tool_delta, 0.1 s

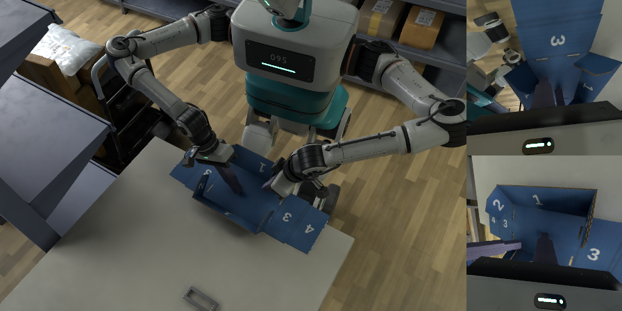R -67 1022 608, 39 88 -27, -73 47 49, 0. L 22 1006 598, -39 89 25, -55 0 -84, 0. Base. Camera 1879, -6 81 58, 100 8 0

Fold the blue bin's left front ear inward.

R499502500499499500501 L485537516500496500501 B500500500
